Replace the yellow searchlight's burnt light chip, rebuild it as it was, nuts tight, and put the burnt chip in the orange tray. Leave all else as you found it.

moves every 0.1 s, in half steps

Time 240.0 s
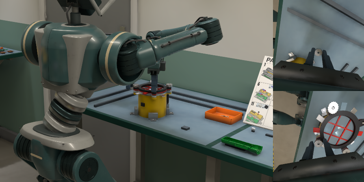C516 R517627713500600500503500600032e562555654 L493638768500600500544500590024e418583779

R500500500500376500500 L500464500500410500500
R500500500500376500500 L502464499500410500500
R500500500500376500500e503510500 L502464499500410500500
R500500500502378499500 L501464502500412500500
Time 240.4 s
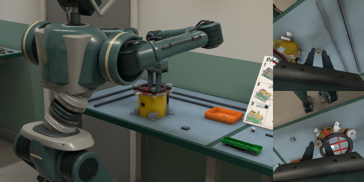C516 R517626713500600500424500565032e563558654 L493630768500600500481500598024e419580780

R500502500502378499500 L500464500500412500500
R500502500499376498500e503510500 L500466500500410500500e499482498
R500500500499392498490 L498466501502410499500
R500500500500476500500 L498468504502410499500
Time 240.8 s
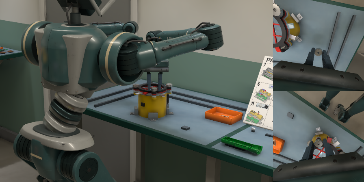C516 R517627713500600500400500492032e564560654 L493623768500600500426500567024e419577780

R500500500500566500500 L497470503500410500500
R500500500500614500500e497486500 L495474504500410500500
R500500500500624500500 L494476505500410500500
R500500500501624502500 L491476508502410499500e488484502
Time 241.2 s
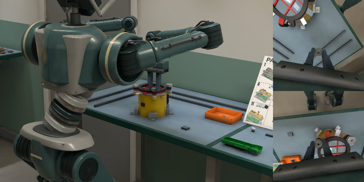C516 R517627713500600500425500566025e563559654 L492617769500600500400500508024e418575780

R500498500501624502500 L489476512502410499500e488482502
R500500500500624500500 L485478513500412500500e481486503
R500500500498626501500 L482482515499410498500e481490503
R500498500501624502500e496484498 L480488517500418500500
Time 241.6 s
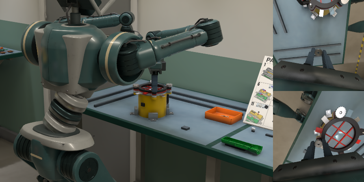C516 R517627713500600500493500600025e563556654 L489614771500600500412500453024e415572780

R500498500501624502500 L481492518500430500500
R500498500500624500500 L488496510500458500500
R500498500500624500500e494482502
R500498500500624500500
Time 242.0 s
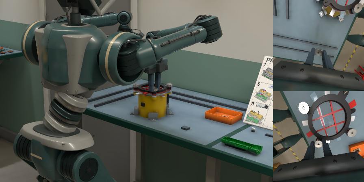C516 R517627713500600500574500567025e562553654 L486612774500600500432500427024e412571781

R500498500500622500500
R500498500501626502500e493482501 L500500500
R498498501501624502500
R498498501500624500500
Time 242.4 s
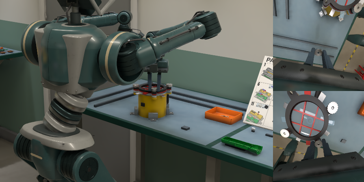C516 R517627713500600500596500474025e560550654 L486612774500600500432500427024e412571781

R500498500498624501500e491480502
R500498500501624502500
R500498500501626502500
R500498500500624500500e488476502
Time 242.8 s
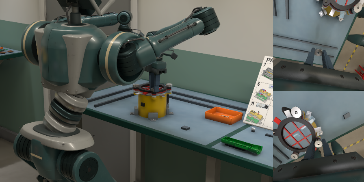C516 R517627713500600500539500408025e559546655 L486612774500600500432500427024e412571781

R500498500498624501500
R498498501498624501500
R498498501500616500500
R500498500500574500500e488480502
